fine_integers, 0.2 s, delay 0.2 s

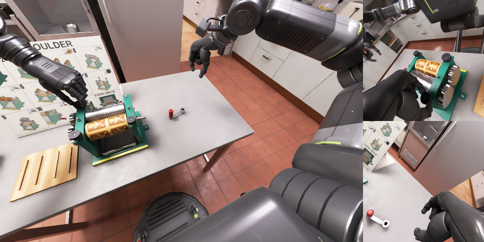R 504 -277 1010, -1 0 -100, 99 16 -1, 21, tips 15 22 124, 15 72 125, 6 44 74, -10 40 66, -21 39 59. L 536 148 958, 0 1 -100, 55 83 1, 15, tips 15 -26 124, 16 -68 125, 6 -43 74, -10 -40 66, -22 -39 59. Base. Camera 143 -35 1264, 53 -29 -80, -40 -91 6
50447,-27718,101035,-20286,-23895,31,2057,1474,2196,12424,1523,7152,12531,617,4354,7397,-1023,3996,6572,-2115,3943,5918,53588,14817,95769,-9015,-30052,-105,1514,1539,-2557,12394,1564,-6819,12470,632,-4322,7399,-991,-4014,6553,-2155,-3929,5902,0,0,0

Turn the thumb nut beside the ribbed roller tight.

50356,-27524,101143,-20286,-23900,29,2052,1465,2147,12478,1508,7122,12530,608,4362,7416,-1038,4014,6586,-2076,3934,5910,53480,14934,95845,5172,-30932,-38,1944,1533,-2269,12426,1513,-7114,12550,621,-4335,7441,-1036,-4043,6562,-2118,-3963,5823,6,-8,-4
